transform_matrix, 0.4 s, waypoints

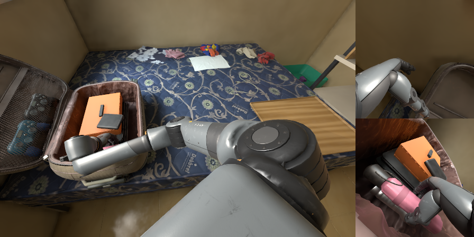R 568 18 103, -14 -13 -98, 89 -44 -7, 49, tips 18 12 124, 26 78 125, 6 77 125, -15 75 120. L 596 450 339, 90 -13 -41, 4 -92 39, 96, tips 17 13 122, 29 -106 123, 6 -107 125, -18 -107 121. Base. Head -38 50. Camera 111 -47 722, 51 -40 -77, -62 -79 0
right matrix: 0.425 0.894 -0.142 0.568 0.887 -0.443 -0.131 0.018 -0.181 -0.070 -0.981 0.103; gripper: 0.049; thumb: 0.018 0.012 0.124; index: 0.026 0.078 0.125; middle: 0.006 0.077 0.125; ring: -0.015 0.075 0.120
left matrix: 0.430 0.042 0.902 0.596 0.366 -0.921 -0.132 0.450 0.825 0.386 -0.412 0.339; gripper: 0.096; thumb: 0.017 0.013 0.122; index: 0.029 -0.106 0.123; middle: 0.006 -0.107 0.125; ring: -0.018 -0.107 0.121
base: 0.000 0.000 0.000
head: -0.664 0.871

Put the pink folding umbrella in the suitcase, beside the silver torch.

right matrix: 0.411 0.900 -0.141 0.568 0.894 -0.429 -0.132 0.018 -0.179 -0.072 -0.981 0.111; gripper: 0.066; thumb: 0.017 0.005 0.124; index: 0.027 0.090 0.125; middle: 0.006 0.087 0.125; ring: -0.016 0.088 0.120
left matrix: 0.430 0.041 0.902 0.641 0.365 -0.921 -0.132 0.427 0.826 0.386 -0.411 0.344
head: -0.663 0.871
